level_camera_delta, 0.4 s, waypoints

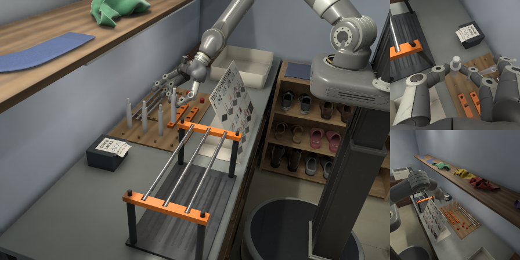R -45 601 1136, -51 73 -46, -71 -5 71, 17, tips 0 -22 175, 30 95 176, 0 18 177, -30 95 177. Base. Camera 820, 3 54 84, 100 -5 0

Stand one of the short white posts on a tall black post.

R476440372501502501486t500506498i500500500m500490496r500500500 B500500500
